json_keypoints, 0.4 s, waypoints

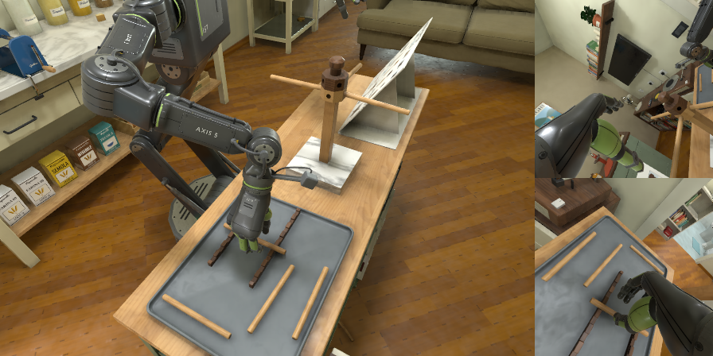R 428 -540 885, 4 24 -97, -20 -95 -25, 25, tips 15 27 125, 24 67 126, 6 66 126, -10 40 66, -21 39 60. L 514 -57 1224, 55 -34 -76, -30 77 -56, 96, tips 15 12 123, 21 -106 124, 4 -106 125, -13 -107 122, -28 -104 102. Base. Camera 589 -935 1486, -24 67 -70, 95 30 -3
{"right": {"points": [423.0, -569.2, 1000.9, 432.1, -518.7, 890.1, 423.3, -561.1, 879.1], "thumb": [15.0, 26.9, 124.9], "index": [23.8, 66.7, 125.7], "middle": [6.2, 66.5, 125.8], "ring": [-9.7, 40.1, 65.8], "little": [-21.1, 38.9, 59.7]}, "left": {"points": [448.3, -16.5, 1315.4, 497.2, -12.2, 1191.5, 531.7, -102.0, 1256.3], "thumb": [15.0, 12.0, 123.1], "index": [21.1, -105.7, 124.2], "middle": [4.0, -106.2, 125.3], "ring": [-12.6, -106.9, 121.5], "little": [-28.2, -104.4, 102.2]}, "base": [0.0, 0.0, 0.000]}

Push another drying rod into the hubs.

{"right": {"points": [424.8, -557.7, 964.1, 434.0, -507.1, 853.4, 425.2, -549.6, 842.3], "thumb": [14.9, 27.0, 124.9], "index": [23.8, 67.2, 125.7], "middle": [6.2, 67.2, 125.8], "ring": [-9.8, 40.7, 64.9], "little": [-21.3, 39.4, 59.3]}, "left": {"points": [448.7, -16.4, 1315.8, 497.6, -12.2, 1191.9, 532.2, -101.9, 1256.8]}}
